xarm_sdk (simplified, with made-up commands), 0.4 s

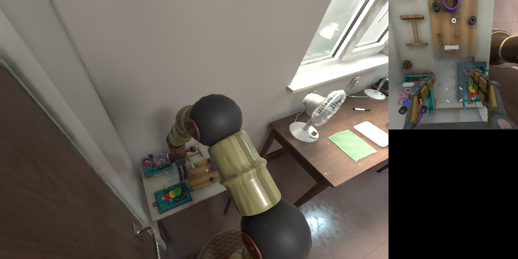R 530 175 119, 0 -1 -100, -97 -23 0, 93. Camera 56 180 977, 66 -12 -74, -17 -99 0
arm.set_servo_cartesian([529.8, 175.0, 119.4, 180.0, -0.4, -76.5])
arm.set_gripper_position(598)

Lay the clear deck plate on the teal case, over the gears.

arm.set_servo_cartesian([449.3, 224.8, 124.9, 179.6, -0.1, -76.4])
arm.set_gripper_position(518)
